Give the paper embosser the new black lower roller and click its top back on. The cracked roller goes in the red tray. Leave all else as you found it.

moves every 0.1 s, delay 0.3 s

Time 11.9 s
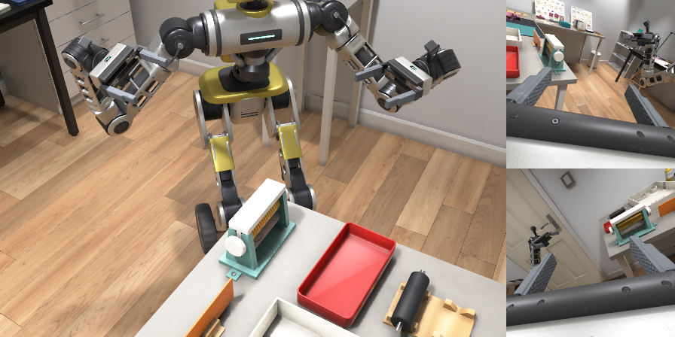C539 R442641504586507450451531419110e397703562 L567653511410507456456493589110e603700584

hold
B503500495
B513500483
B525499468
B536498453
R499501500 L499500499 B544498442
L499500499 B550498434
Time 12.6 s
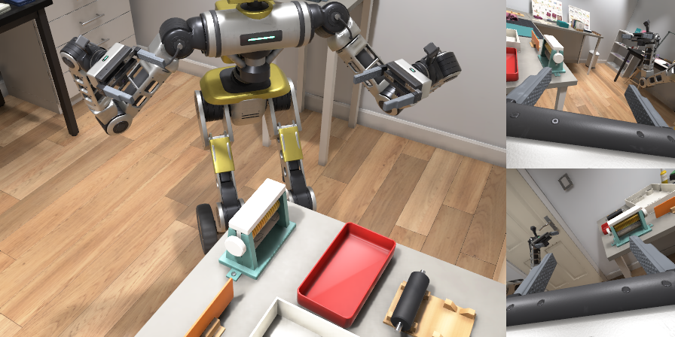C539 R440641503585507447448530420110e397703562 L565653506409507459459494591110e604700580

B552497432
L499500499 B550497434
R499500500 L499500500 B545497440
B538498449
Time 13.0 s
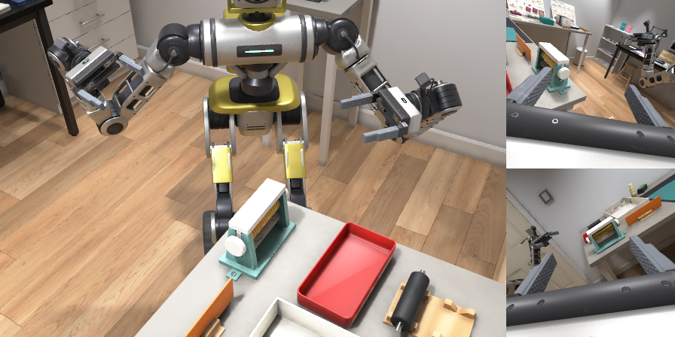C539 R426641495574507433434530431110e395703561 L549653475403507476476493597110e601700544

B528498462
R501499500 B516499478
L501499502
L502499501
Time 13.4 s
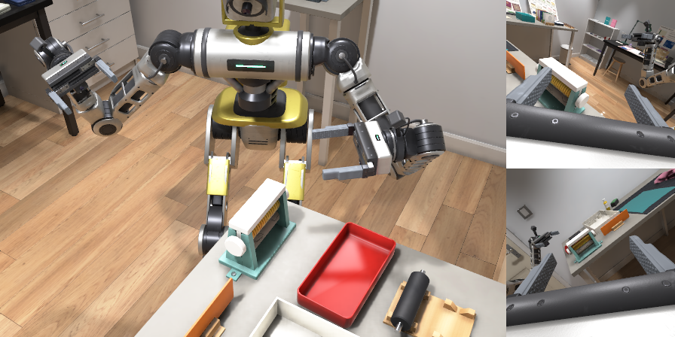C539 R411642491561507421423531443110e391703561 L529653449400507494493493600110e591700506

R501500500
hold
hold
hold
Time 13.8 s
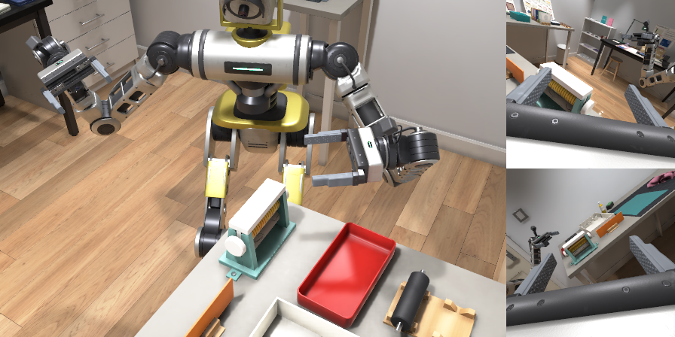C539 R409641491559507420422530445110e391703561 L526653447400507496495493600110e588700499

R510500489502503501500 L503502497502496497500
R521500477504506502495 L506504494503491495500
R530501469505509503500 L509505492504488493500
R534501464506510503496 L510506491505486491500
R536501464507510504500 L511506491505486491500
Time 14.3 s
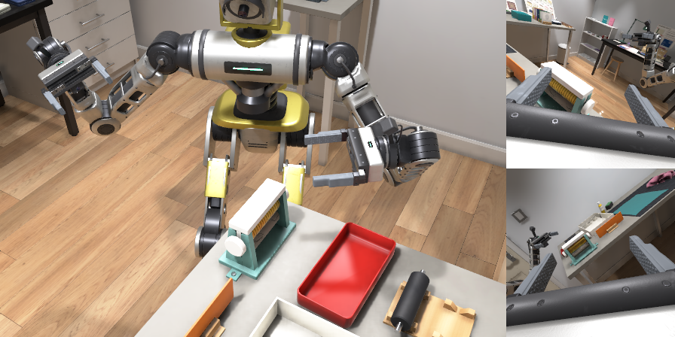C539 R410641488558508419421531447110e390702561 L526653446401509494493492599110e589700499

R535501467506510504496 L511506492505486492500
R526501476504508502500 L508505494504489494500
R516500486502505501500 L505503496502494496500
R511500490502504501500 L503502498501496497500
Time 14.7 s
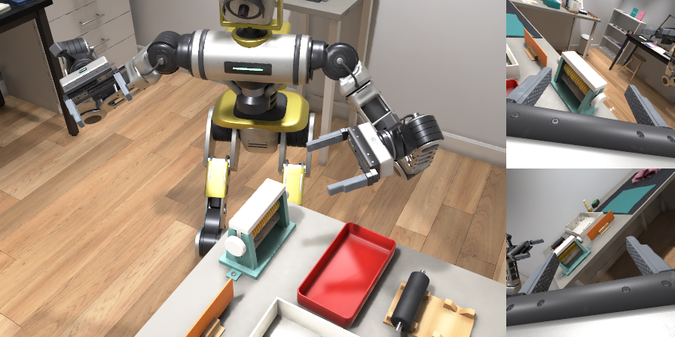C539 R424642473546519413413531461101e380689560 L530656442406522475472488595110e596697503

R510500491502503501500e490462499 L503501498501496497500
R510501492502503501500e493469495 L503502498501496498500
R508501491501503501500e498484486 L503502498501497498500
R508501491501503501500e502502476 L503502498502497497500
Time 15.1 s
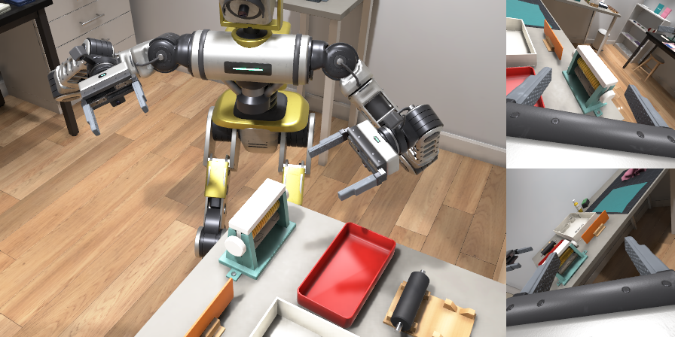C539 R433642466537525410409530471097e371670557 L533657440411530465460487591110e600695504

R511502489503504501496e507515459 L504502497502495497500
R520503484504506502500 L506503496503492496500
R528503479505508503500 L509505494504490494500
R533503476506509503496 L510505493504489492500
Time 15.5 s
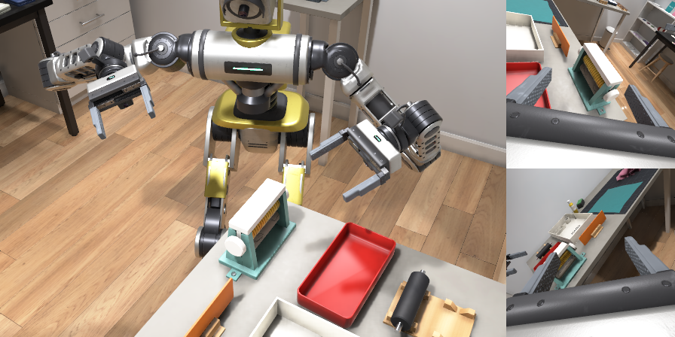C539 R437643462532527409408529476097e370663551 L535658439414534461455486588110e602693505

R538504474507511503500 L512506493505487491500
R542506474508512504496 L513507493505486491500
R545508477508512505500e550470445 L513506493505485491500
R545510480508513505496e545456458 L514506493506485491500
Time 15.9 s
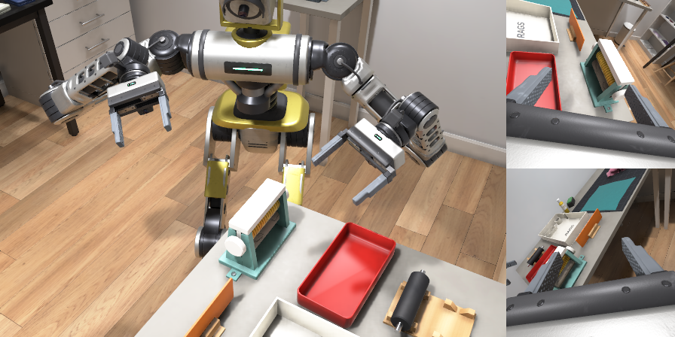C539 R448644453521535409405527488089e381668521 L538660437424543452442487580110e605689505

R545510482508513504500 L514506493505485491500
R546512485509513504496 L514506493505485491500
R547514488509513504500e555450481 L514506494505486491500
R546514492509514505495e553438491 L513504495505487491500
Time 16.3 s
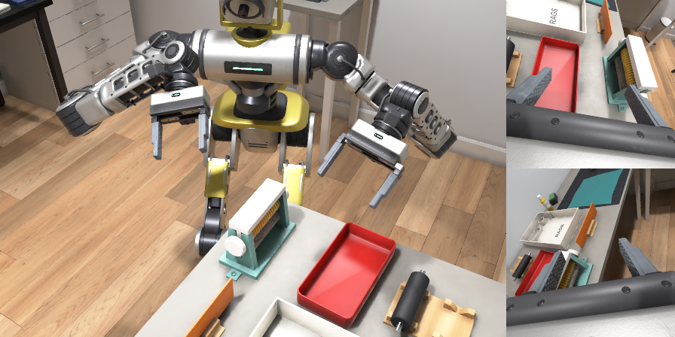C539 R467647442501546411403521510081e403655495 L544663434443557441424490564110e609682504

R543513496509514505500e559453497 L511503497504489493500
R542519498510513504496e562471501 L507503497503493496500
R536525498509513503500e558480505
R523531495507510502500e542489506
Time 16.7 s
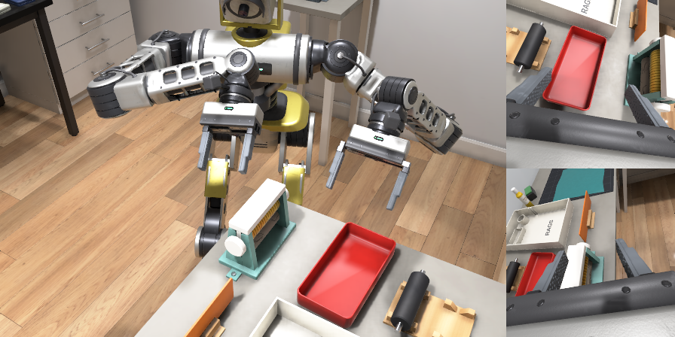C539 R487652437479556420406511533072e428637486 L550665431465568435411498545110e609677500

R506534489e518498502
R496532487501501500500e502507498
R494525490
R497515494
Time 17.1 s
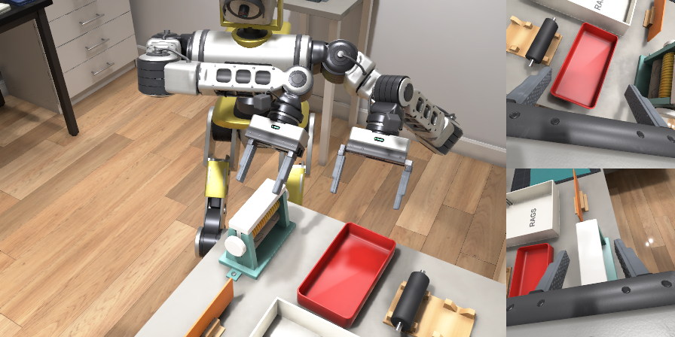C539 R501663435461564433414501551068e452627487 L552666430472571435408500539110e609676499

hold
R500501500
hold
R501500500501500500464
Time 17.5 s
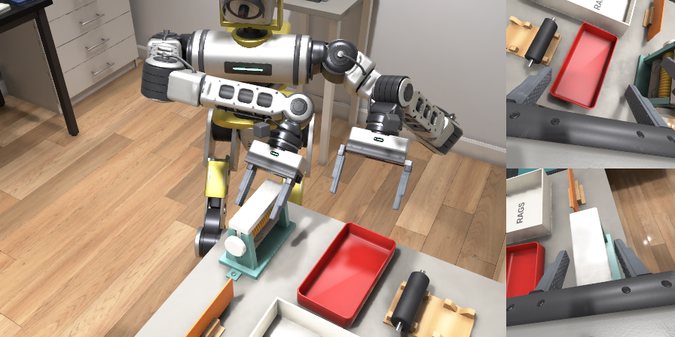C539 R500673431460564434415500552068e452630486 L551666430472571435408500540110e609676499

R500500500
hold
hold
hold
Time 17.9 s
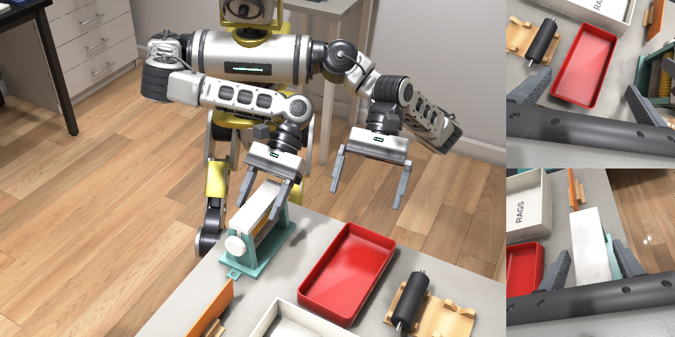C539 R500674431460565435414500552048e452630486 L551666430472571435408500540110e609676499

hold
R500497500
R500493500
R500489500
R500487500
R498480497500499500500
R495470493500497500500 L497500500500500500492
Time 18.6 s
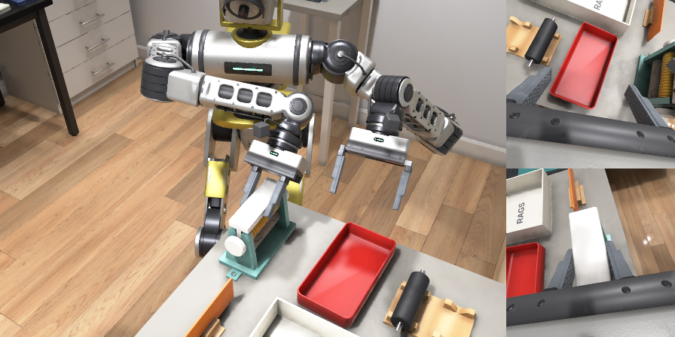C539 R500672431460564435414500552043e452630486 L551666430472571435408500540110e609676499

R488467485500493500500 L485499502500501500500
R481470476500488500500 L471499503500502500483
R476475470500485500500 L458499505500503499500
R475481468500483500500 L451499506500504500488
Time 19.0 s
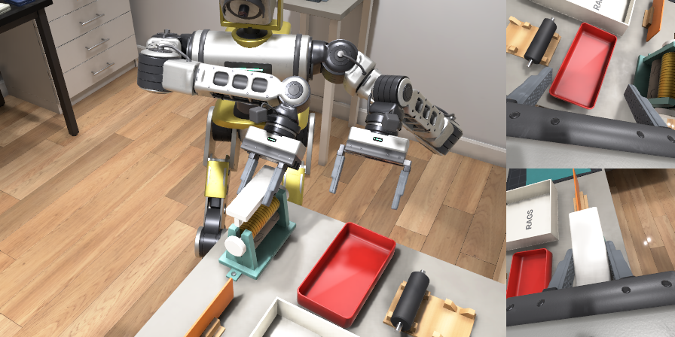C539 R498662428463565434413500549043e451626488 L550666430472571435408500540102e608676498

R474485467499483500500 L448500507500504500500
R474489467499483500500 L448501507500504500488
R474492468500484500500 L448501508500505500500
R474494468500484500500 L451502508500505500493e472494481
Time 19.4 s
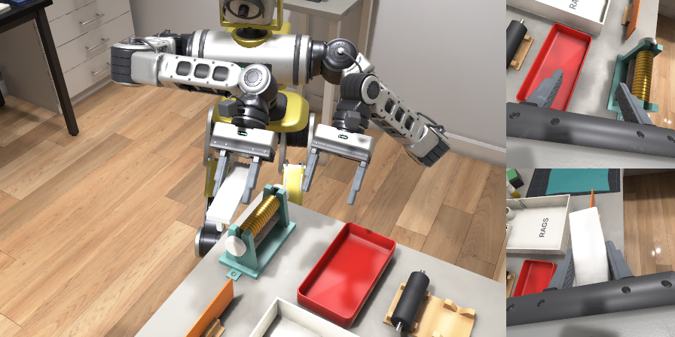C539 R488652415479565427404500528043e437622489 L532665433469571437410500544079e599676489

R475497469499483500500 L459503507500504500500e478494486
R476500470499484500500 L470503505
R481503476500487500500 L483502503
R486505483500491500500 L495500501500501501500
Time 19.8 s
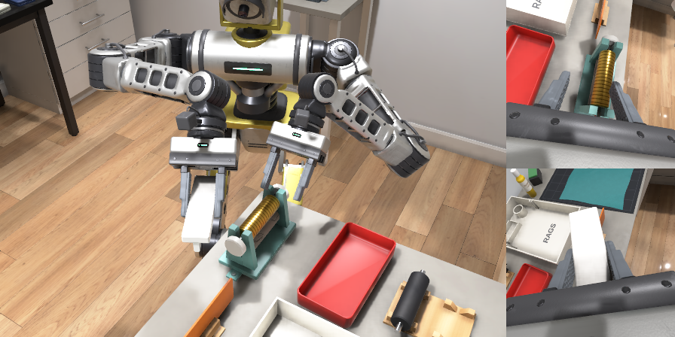C539 R476648401498565424400500503043e425625490 L510666436465571439413501550060e584675478

R493504491
R498501497499499500500
hold
hold
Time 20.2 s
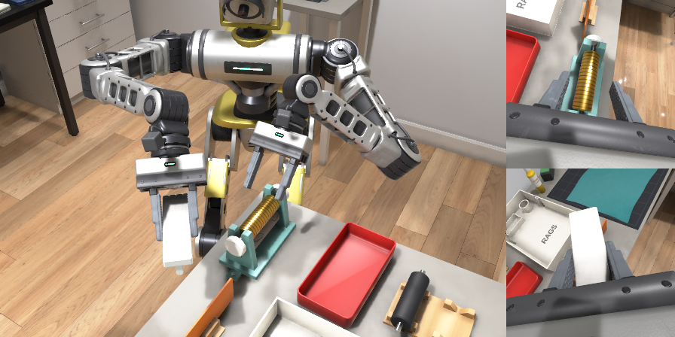C539 R468650392511565425401500486043e420630489 L503667437463571440414500552060e578674475

hold
hold
R500500501
R501500501
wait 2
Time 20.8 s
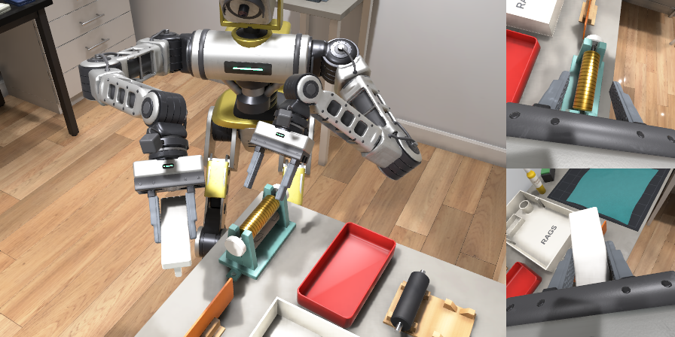C539 R468650391511564424401500486043e420631489 L504667437463571440414500552060e579674476

L497512494
L494523489
L494529490
L495528493
L498522496
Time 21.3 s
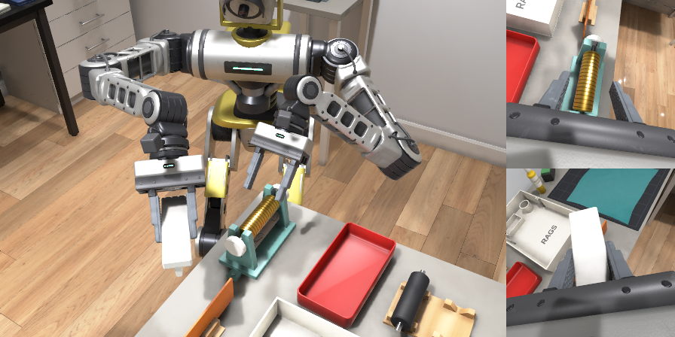C539 R469650392511564424401500486043e420631489 L503669436463571440414500552060e579675476

L499515499
L500507500
hold
L500500500
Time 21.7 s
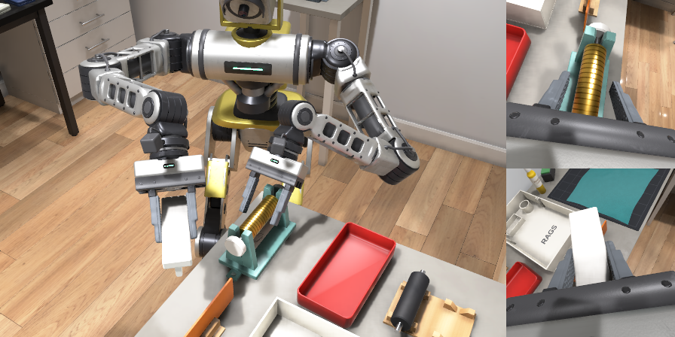C539 R469650392511564424401500486043e420631489 L501680433463571440414500552060e580681479

L500500500500500500464
hold
hold
hold
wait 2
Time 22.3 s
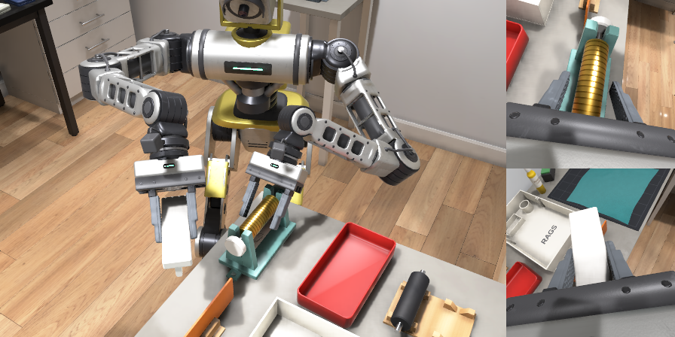C539 R469650392511564424401500486043e420631489 L501682433463571440414500552060e580682480

hold
hold
L500485500500500500490
L500469499
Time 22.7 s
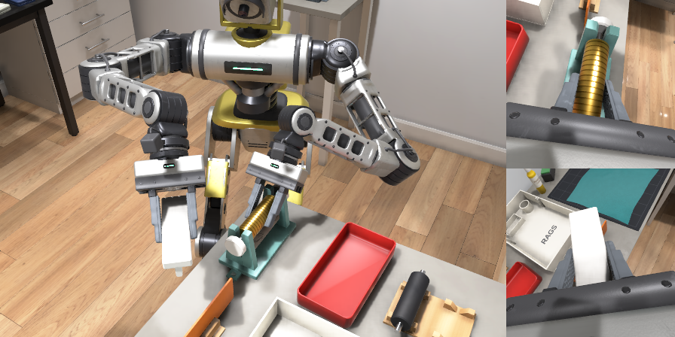C539 R469650392511564424401500486043e420631489 L501682433463571440414500552035e580682480

L502456498
L507453497
L520459489499500499500
L533470480
